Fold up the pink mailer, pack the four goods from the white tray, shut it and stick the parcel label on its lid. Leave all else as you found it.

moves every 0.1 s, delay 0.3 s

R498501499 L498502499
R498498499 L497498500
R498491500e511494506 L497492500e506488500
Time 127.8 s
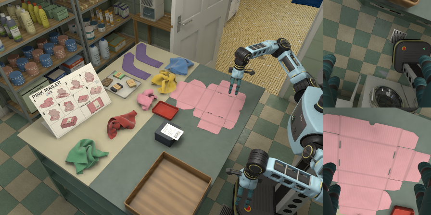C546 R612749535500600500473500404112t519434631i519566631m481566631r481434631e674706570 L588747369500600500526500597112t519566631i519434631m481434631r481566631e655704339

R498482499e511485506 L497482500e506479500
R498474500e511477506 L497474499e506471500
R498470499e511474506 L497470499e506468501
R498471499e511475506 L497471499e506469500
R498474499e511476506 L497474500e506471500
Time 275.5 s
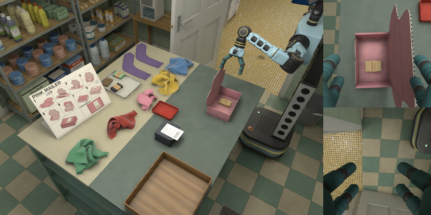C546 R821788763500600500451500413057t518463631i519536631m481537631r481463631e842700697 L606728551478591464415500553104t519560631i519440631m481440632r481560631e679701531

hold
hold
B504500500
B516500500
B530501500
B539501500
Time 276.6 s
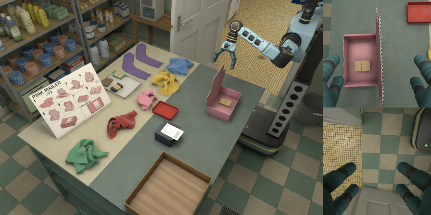C546 R806788772501600500450500413057t518463631i519536631m481537631r481463631e827700706 L590726561478591464416501554104t519560631i519440631m481440632r481560631e664700540

B502500500
B503500500
B505500500
B506500500
B507500500
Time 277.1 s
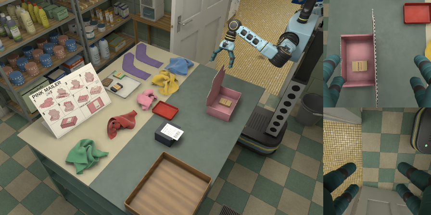C546 R807788771500600501450500413057t518463631i519536631m481537631r481463631e827700706 L591725560477591465416499554104t519560631i519440631m481440632r481560631e663700541

B507500500
B507500500
B508500500
B509500500
B510500500
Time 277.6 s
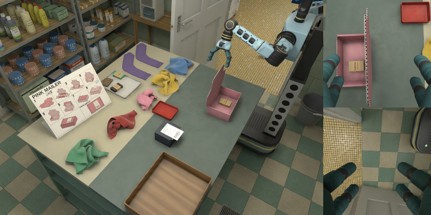C546 R804788773500600500450500413057t518463631i519536631m481537631r481463631e824700708 L588725563477591464416500554104t519560631i519440631m481440632r481560631e660700542

B510500500
B511501500
B511501500
B511500500
B511500500
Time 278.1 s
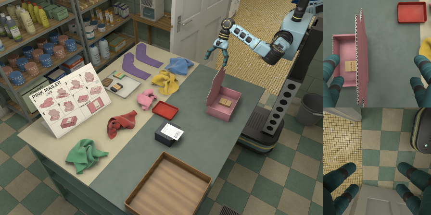C546 R799788776500600500450500413057t518463631i519536631m481537631r481463631e819700711 L583725565477591464416500554104t519560631i519440631m481440632r481560631e656700545

B511500500
B511500500
B511500500
B511501500
B511501500
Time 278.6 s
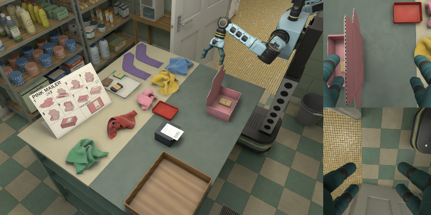C546 R794788779500600500450500413057t518463631i519536631m481537631r481463631e814700714 L578725568477591464416500554104t519560631i519440631m481440632r481560631e651700548

B510500500
B510500500
B509500500
B509500500
B508500500
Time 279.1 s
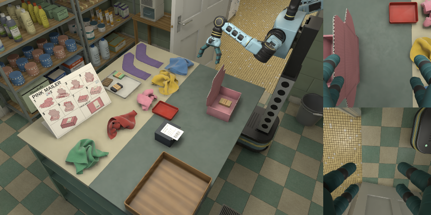C546 R789788782500600500450500413057t518463631i519536631m481537631r481463631e810700717 L573725571477591464416500554104t519560631i519440631m481440632r481560631e646700551

B507500500
B506500500
B506500500
B505500499
B504500499
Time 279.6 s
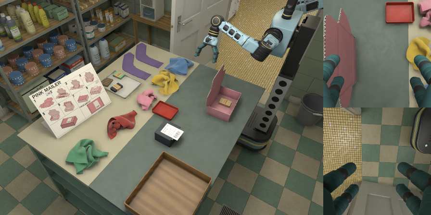C546 R786788784500600500450500413057t518463631i519536631m481537631r481463631e806700719 L570725573477591464416500554104t519560631i519440631m481440632r481560631e643700553

hold
B502501501
hold
hold
hold
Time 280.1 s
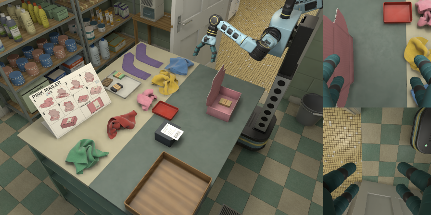C546 R784788785500600500450500413057t518463631i519536631m481537631r481463631e805700719 L568725575477591464416500554104t519560631i519440631m481440632r481560631e641700554

hold
hold
hold
hold
hold
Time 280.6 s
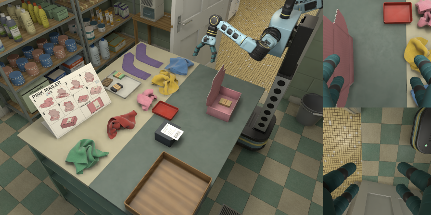C546 R784788785500600500450500413057t518463631i519536631m481537631r481463631e804700720 L568725574477591464416500554104t519560631i519440631m481440632r481560631e641700554

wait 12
B504497498
B510491496
B514488494
B511491495
B507496498
B508499500
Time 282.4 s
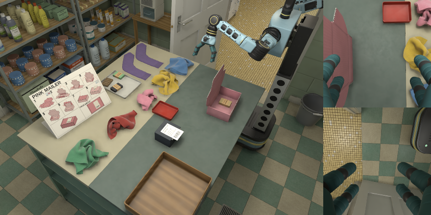C546 R784788787500600501450501414057t518463631i519536631m481537631r481463631e804700723 L567725577477591465416500555104t519560631i519440631m481440632r481560631e638700559

B514500500
B522501500
B531501500
B538500499
B545499499
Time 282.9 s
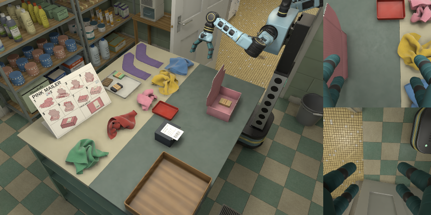C546 R781788791500600501449500414057t518463631i519536631m481537631r481463631e799700727 L563725583476591465417499555104t519560631i519440631m481440632r481560631e633700564

B551500499
B556500500
B560500499
B564500499
B567500499
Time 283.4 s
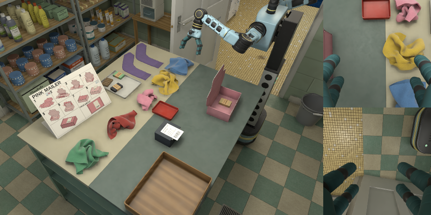C546 R762788804500600500449500414057t518463631i519536631m481537631r481463631e779700740 L543725597476591465417500555104t519560631i519440631m481440632r481560631e613700577

B569500500
B570500499
B570500499
B570500499
B569500499
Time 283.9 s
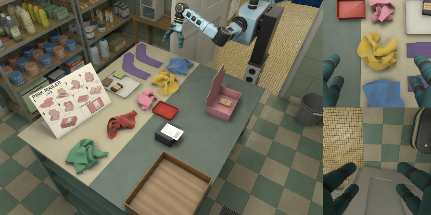C546 R734788823500600500449500414057t518463631i519536631m481537631r481463631e750700759 L514725617476591465417500555104t519560631i519440631m481440632r481560631e583700597

B566500499
B562500499
B558500499
B554500499
B548500500
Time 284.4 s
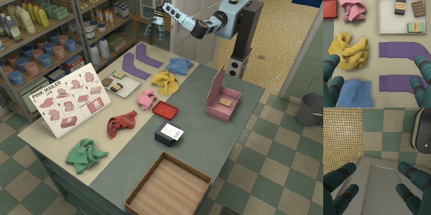C546 R704788843500600500448500414057t518463631i519536631m481537631r481463631e721700778 L483725637476591465417500556104t519560631i519440631m481440632r481560631e553700616

B542500500
B535500500
B528500499
B520500500
B513500500
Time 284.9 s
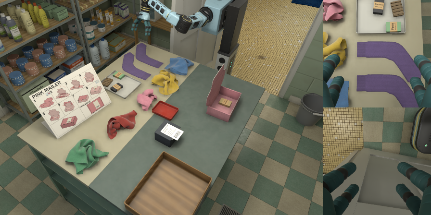C546 R681788858500600500448500414057t518463631i519536631m481537631r481463631e701700792 L460725653476591465417500556104t519560631i519440631m481440632r481560631e533700630

hold
hold
hold
hold
hold
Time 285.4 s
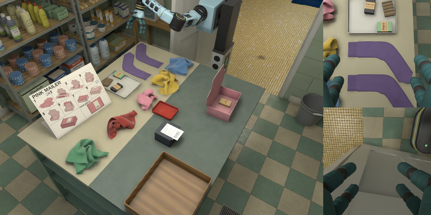C546 R677788861500600500448500414057t518463631i519536631m481537631r481463631e696700795 L455725656476591465417500556104t519560631i519440631m481440632r481560631e528700633

hold
hold
hold
L500501498i500501500r500499500
L493510493t500496500i500505500m500504500r500496500e503495500
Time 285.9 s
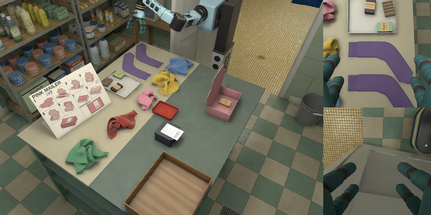C546 R677788861500600500448500414057t518463631i519536631m481537631r481463631e696700795 L456725656476591465417500556104t519560631i519440631m481440632r481560631e528700633

L484522485499500501500r500496500e505488501
L476533477498500501500t500496500i500504500r500496500e503489502
L471540472497499502500t500496500i500504500m500503500r500496500e498499502
L468544469t500496500i500504500m500504500r500496500
L466546468497500503500t500496500i500504500r500496500
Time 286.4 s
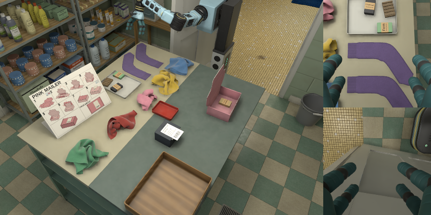C546 R677788861500600500448500414057t518463631i519536631m481537631r481463631e696700795 L453730653476590464417500556096t519556631i519444631m481444632r481556631e529697634

L466547468497500503500t500501500i500501500m500499500r500499500
L466547468497500503500t500495500i500509501m500508501r500491501
L466546468497500503500t500499500i500501500m500502500r500499500e480558504
L466546467497499503500t500495500i500508500m500508500r500492500e480577511
L466548467497499503500t500501499i500497499m500499499r500503499e480577519
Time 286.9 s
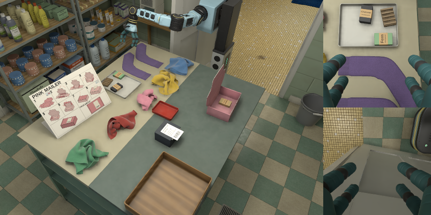C546 R677788861500600500448500414057t518463631i519536631m481537631r481463631e696700795 L440748640475589461417501555088t519553632i519448631m481447632r481552631e524705635

L467548470496499503500m500498499e478559527
L470543476t500502500
L476534480496500502500
L482525485
L487518488497500502500
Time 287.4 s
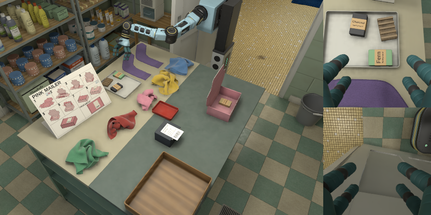C546 R677788861500600500448500414057t518463631i519536631m481537631r481463631e696700795 L426767626473587458416500554084t519550631i519450631m481450631r481549631e515731643

L492510493
L496505497
hold
L500500500
hold
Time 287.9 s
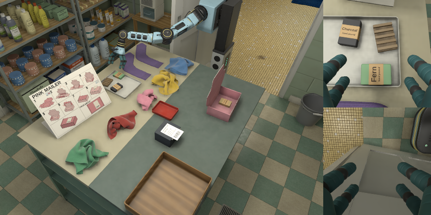C546 R677788861500600500448500414057t518463631i519536631m481537631r481463631e696700795 L419777620472585456416500554085t519551631i519449631m481449631r481551631e511735649

hold
L501511498
L502523497
L502536496
L502542497
L502541497500499500500
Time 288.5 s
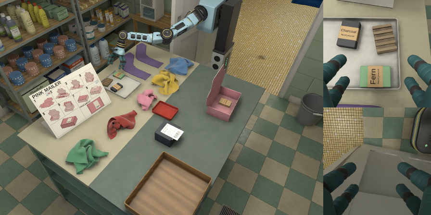C546 R677788861500600500448500414057t518463631i519536631m481537631r481463631e696700795 L419780619471585455416500554085t519551631i519449631m481449631r481551631e511736649

L501535499
L501526500
L501519501
hold
L501504500
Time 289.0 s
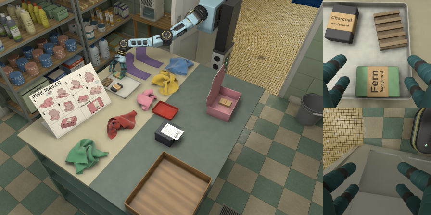C546 R677788861500600500448500414057t518463631i519536631m481537631r481463631e696700795 L419795618472585455415500553085t519551631i519449631m481449631r481551631e510740653

hold
Lt500496500i500506500m500505500r500494500
hold
Lt500496500m500505500
Lt500496500i500505500m500505500r500494500
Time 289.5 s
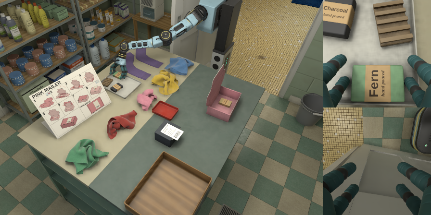C546 R677788861500600500448500414057t518463631i519536631m481537631r481463631e696700795 L419799619472585455415500553085t519551631i519449631m481450631r481551631e510741654

Lt500495500i500504500m500505500r500499500
Lt500500499i500501500m500502500r500498500
Lt500496500i500509500m500510500r500489500
Lt500489500i500519499m500521499r500479499
Lt500485499i500524497m500527497r500473497
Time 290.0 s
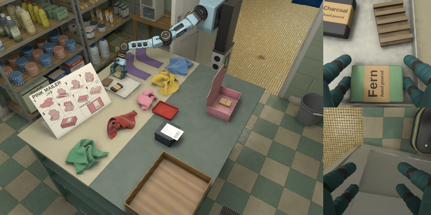C546 R677788861500600500448500414057t518463631i519536631m481537631r481463631e696700795 L419799619472585455415500553070t519543631i519457631m481454631r481546631e510741654

Lt500502500i500494500m500503500r500497500
Lm500504500r500497500
Lr500496500
Lm500506500r500494500
Lm500507500
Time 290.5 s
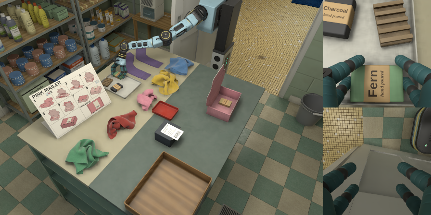C546 R677788861500600500448500414057t518463631i519536631m481537631r481463631e696700795 L419799618472585455415500553051t519536631i519469631m481455631r481545631e510741654

Lr500493500
Lm500508500r500492500
Lm500509500r500491500
hold
Lm500510500r500490500
Lr500489500
Lm500511500
L501491500m500512500r500488500
L501475500
L503456501m500513500r500487500
L507441503m500514500r500486500
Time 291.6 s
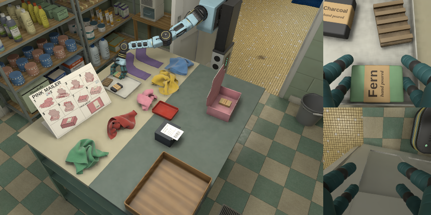C546 R677788861500600500448500414057t518463631i519536631m481537631r481463631e696700795 L419798619472585455415500553066t519541631i519459631m481455631r481545631e510741654

L514434507
L522432511501499500500m500515500r500485500
L531435515
L537439520500499500500m500516500r500484500e530418466
L543444526500500499500r500483500e531404477
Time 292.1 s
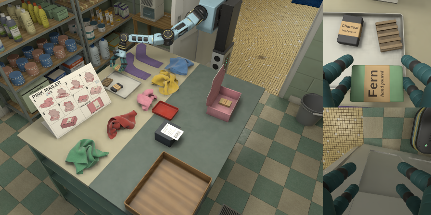C546 R677788861500600500448500414057t518463631i519536631m481537631r481463631e696700795 L422776620471584455415500553067t519541631i519459631m481455631r481545631e515732643

L548448528501499498500m500517499
L551451526r500482499
L551451524502498498500m500518499
L550451523m500519499
L549450523501498498500r500481499
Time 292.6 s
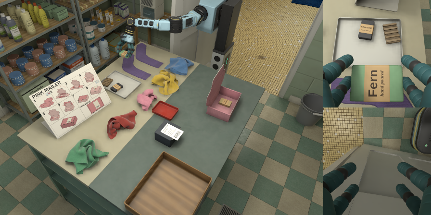C546 R677788861500600500448500414057t518463631i519536631m481537631r481463631e696700795 L441750631471584454415499553067t519541631i519459631m481455631r481544631e528699634

L546452523501498498500m500520498r500480498
L541457521
L534464518m500521498
L527471514r500479498
L519480510m500522498
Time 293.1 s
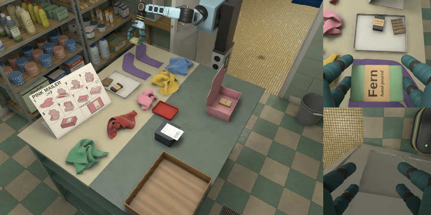C546 R677788861500600500448500414057t518463631i519536631m481537631r481463631e696700795 L459732640472584454414499551067t519541631i519459631m481456631r481544631e543685633

Lr500478498
L504496502r500478497
Lm500523497r500477497
Lm500524497
Lr500476497
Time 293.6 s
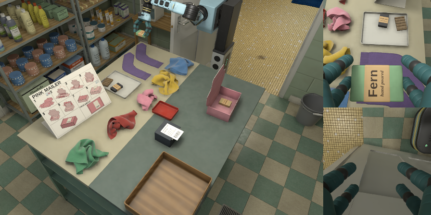C546 R677788861500600500448500414057t518463631i519536631m481537631r481463631e696700795 L466724644473585454414500551067t519541631i519459631m481456631r481544631e548682633

Lm500524497
Lm500525497r500475497 B499500500
B498500500
Lm500526496r500474496 B496500500
B494500500
Lm500527496 B493500500
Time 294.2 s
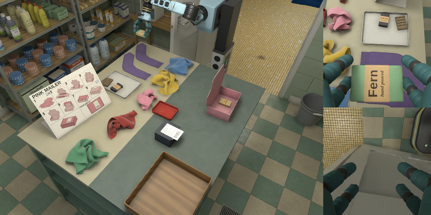C546 R677788861500600500448500414057t518463631i519536631m481537631r481463631e696700795 L466724644473585454414500551067t519541631i519459631m481456631r481544631e548682633

Lr500473496 B492500500
B491500500
Lm500528496r500472496 B490500500
B489500500
Lm500529496r500471496 B489500500
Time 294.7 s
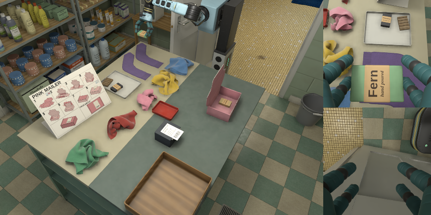C546 R680788859500600500448500414057t518463631i519536631m481537631r481463631e699700793 L470724642473585454414500551067t519541631i519459631m481456631r481544631e551682630

B489500500
Lm500530495r500470495 B490500500
B491500500
Lr500469495 B492500500
Lm500531495 B493500500
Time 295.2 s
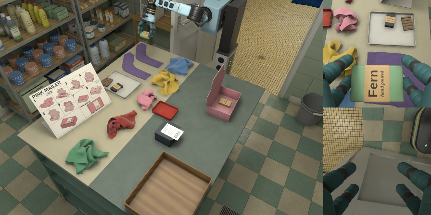C546 R685788855500600500448500414057t518463631i519536631m481537631r481463631e704700789 L474724639473585454414500551067t519541631i519459631m481456631r481544631e556682627

Lr500468495 B494500500
Lm500532495 B495500500
hold
Lm500532494r500467494
Lm500533494 B499500500
